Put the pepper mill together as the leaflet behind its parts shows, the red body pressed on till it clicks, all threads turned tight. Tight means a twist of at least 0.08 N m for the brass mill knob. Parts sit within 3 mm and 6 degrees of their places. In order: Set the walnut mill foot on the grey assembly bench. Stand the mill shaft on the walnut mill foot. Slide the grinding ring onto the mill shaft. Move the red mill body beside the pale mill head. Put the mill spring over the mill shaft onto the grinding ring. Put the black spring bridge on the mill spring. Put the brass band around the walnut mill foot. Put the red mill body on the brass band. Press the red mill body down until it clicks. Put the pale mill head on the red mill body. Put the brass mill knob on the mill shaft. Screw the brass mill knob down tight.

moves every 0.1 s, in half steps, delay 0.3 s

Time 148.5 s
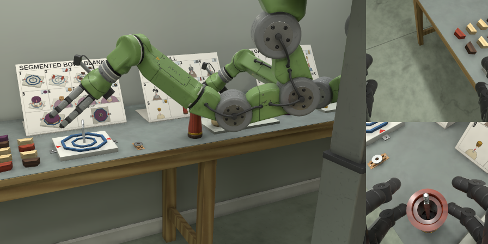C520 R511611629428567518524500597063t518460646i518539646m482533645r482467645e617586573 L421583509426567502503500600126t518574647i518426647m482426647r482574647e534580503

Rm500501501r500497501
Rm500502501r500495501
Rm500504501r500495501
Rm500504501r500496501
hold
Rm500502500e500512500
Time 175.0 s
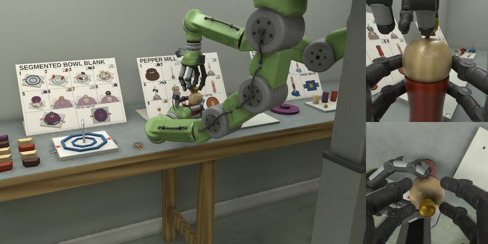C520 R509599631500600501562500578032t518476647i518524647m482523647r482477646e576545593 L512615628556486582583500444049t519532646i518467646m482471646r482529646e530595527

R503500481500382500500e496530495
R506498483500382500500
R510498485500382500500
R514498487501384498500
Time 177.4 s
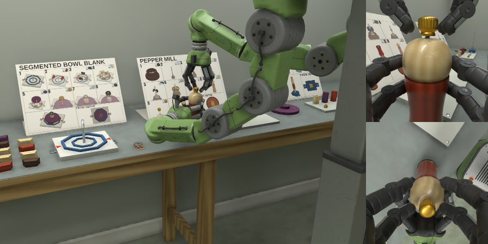C520 R514599633500600500595500467032t518476647i518524647m482524647r482477646e577558594 L512615628556486582583500444049t519532646i518467646m482471646r482529646e530596527

R500498500t500504499i500495499m500495499r500505499
Rt500516494i500477491m500477491r500523491
Rt500504500i500497500m500501500r500503500
Ri500500502m500502501r500497501 Lt499473491i501541482m501535486r501466486
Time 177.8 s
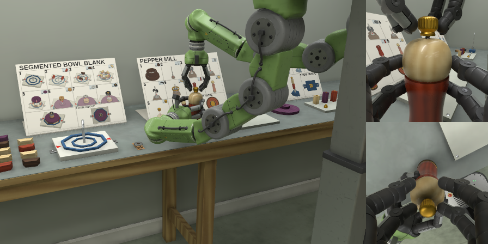C520 R513599633500600500600500499022t518481647i518520647m482519647r482481646e576558594 L512615628556486582583500444049t519532646i518467646m482471646r482529646e530596527

Rt500505498i500492497m500483493r500516494
Rt500520489i500471483m500464481r500534482
Rt500523485i500467477m500460475r500539475
Rt500514491i500479487m500466481r500533481 Lt500472491i501541482m501536486r501465486
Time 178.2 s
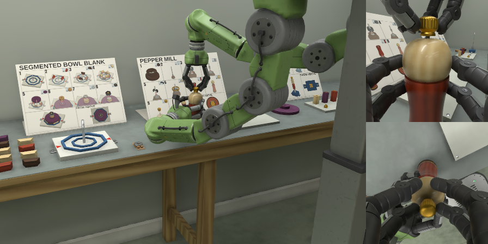C520 R513599633500600501600500499005t518489645i518510645m482517646r482483646e576558594 L512615628556486582583500444049t518532646i518467646m482471646r482529646e530596527

Rt500507496i500489494m500475488r500525488
Rt500500499i500498499m500484494r500516494
Rt500493502i500508503m500494498r500506498
Rt500491503i500512505m500498500r500502500
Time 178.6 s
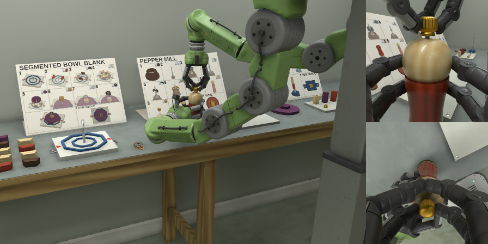C520 R513599633500600501600500499000t518493642i518503641m482515645r482484645e576559594 L512615628556486582583500444049t518532646i518467646m482471646r482529646e530596527

Ri500510504m500497499
Rt500508496i500490495m500481492r500518492
Rt500523488i500470481m500465480r500535480
Rt500530481i500460469m500453466r500547466
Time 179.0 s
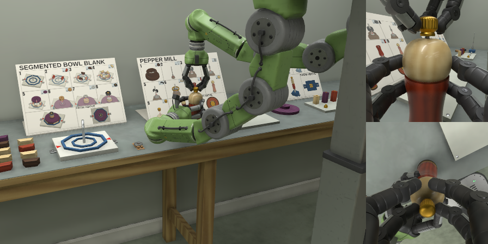C520 R513599633500600501600500499013t518484645i518513645m482517646r482483646e576558594 L512615628556486582583500444049t518532646i518467646m482471646r482529646e530596527

Rt500520487i500472479m500457470r500543470
Rt500514491i500481487m500464478r500536478
Rt500507496i500489494m500472486r500528486
Rt500501499i500498499m500480491r500519492
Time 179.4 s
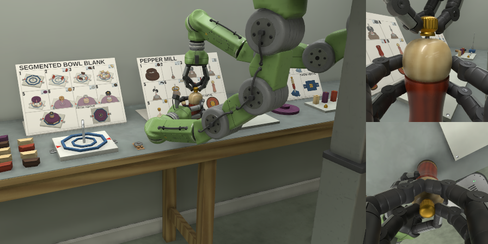C520 R513599633500600501600500499000t518493641i518502639m482515645r482485645e576559594 L512615628556486582583500444049t518532646i518467646m482471646r482529646e530596527

Rt500494502i500507503m500490496r500510496
Rt500489504i500514506m500498500r500502500
hold
Rt500508496i500489494m500478490r500521490
Rt500526486i500466478m500461476r500539476
Rt500531481i500460469m500453465r500547466
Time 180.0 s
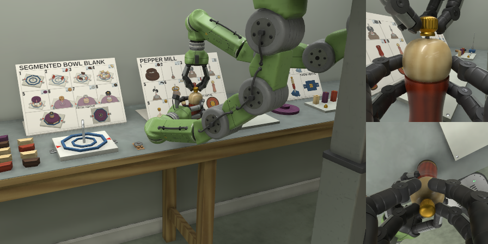C520 R513599633500600501600500499012t518484644i518512644m482517646r482483646e576558594 L512615628556486582583500444049t518532646i518467646m482471646r482529646e530596527

Rt500520488i500474481m500456469r500544470
Rt500514492i500482488m500463477r500537478
Rt500507495i500490494m500471484r500529485
Rt500501499i500498500m500479491r500520491
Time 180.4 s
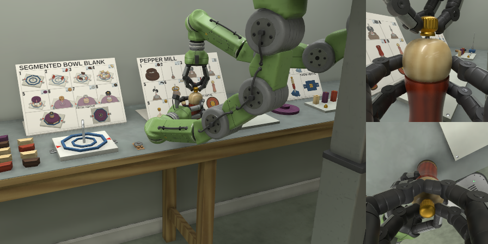C520 R513599633500600501600500499000t518492641i518503639m482515645r482485645e576559594 L512615628556486582583500444049t518532646i518467646m482471646r482529646e530596527

Rt500494502i500507504m500488496r500511496
Rt500488505i500516507m500498500r500502500
hold
Rt500508496i500490494m500478490r500521490
Rt500527485i500466477m500460475r500539476
Rt500532480i500459468m500453464r500547465
Rt500519488i500474482m500456469r500544470
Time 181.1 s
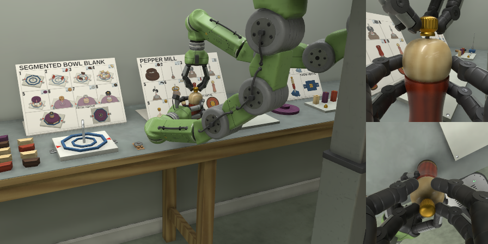C520 R513599633500600501600500499019t518481645i518516645m482517646r482483646e576558594 L512615628556486582583500444049t518532646i518467646m482471646r482529646e530596527

Rt500513493i500483490m500463478r500537478
Rt500506497i500491496m500471485r500529485
Rt500500499i500499500m500479491r500521491
Rt500494502i500508504m500489496r500511496
Rt500488505i500516507m500498500r500502500
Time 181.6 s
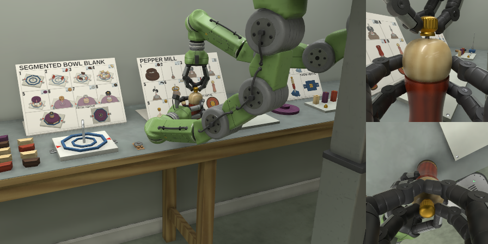C520 R513599633500600501600500499000t518492640i518503639m482515645r482484645e576559594 L512615628556486582583500444049t518532646i518467646m482471646r482529646e530596527

Rt500490504m500498499
Rt500508497i500490495m500478490r500521491
Rt500527486i500466478m500461476r500539476
Rt500532480i500459468m500453465r500547465
